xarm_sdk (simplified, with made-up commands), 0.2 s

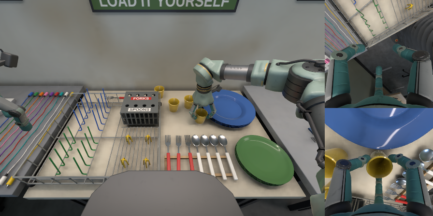R 556 -191 812, -3 -12 -99, -100 3 3, 50, tips 0 -31 147, 28 17 147, -30 17 147. L 287 348 1075, 0 0 -100, 0 -100 0, 73, tips 0 45 147, 38 -22 147, -38 -22 147. Base. Head 0 46. Camera 106 1 1319, 70 0 -72, 0 -100 0
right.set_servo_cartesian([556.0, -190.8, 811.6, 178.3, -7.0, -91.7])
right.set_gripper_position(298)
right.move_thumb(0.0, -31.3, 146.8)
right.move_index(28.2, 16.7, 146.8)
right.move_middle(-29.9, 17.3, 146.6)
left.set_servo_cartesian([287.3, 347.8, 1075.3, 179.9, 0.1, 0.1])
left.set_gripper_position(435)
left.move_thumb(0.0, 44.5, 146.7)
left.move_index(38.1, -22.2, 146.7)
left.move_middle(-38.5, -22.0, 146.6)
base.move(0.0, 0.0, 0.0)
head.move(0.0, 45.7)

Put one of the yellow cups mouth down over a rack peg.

right.set_servo_cartesian([556.0, -190.7, 811.9, 178.3, -7.0, -91.7])
right.set_gripper_position(204)
right.move_thumb(0.0, -18.6, 142.4)
right.move_index(11.7, 7.2, 140.2)
right.move_middle(-12.5, 7.7, 140.2)
left.set_servo_cartesian([287.2, 347.9, 1075.3, 179.9, 0.1, 0.1])
left.set_gripper_position(438)
left.move_thumb(0.0, 44.7, 147.1)
left.move_index(38.4, -22.5, 146.7)
left.move_middle(-38.9, -22.2, 146.7)
base.move(-0.1, -0.2, 0.0)
